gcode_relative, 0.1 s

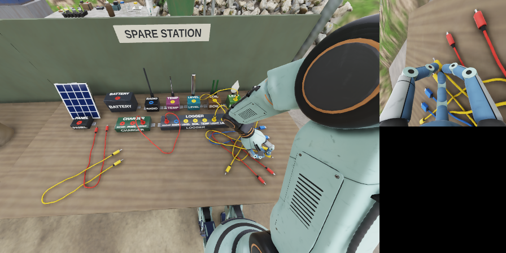R 279 -141 40, -31 -64 -70, 32 62 -72, 8, tips 0 -18 147, 9 2 144, -9 2 144. Base. Head -3 54. Camera 58 206 581, 58 -3 -81, -5 -100 0

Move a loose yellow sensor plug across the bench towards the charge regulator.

G91 G1 X-1.8 Y8.6 Z20.1 A1.0 B-3.5 C-1.9 S0.5
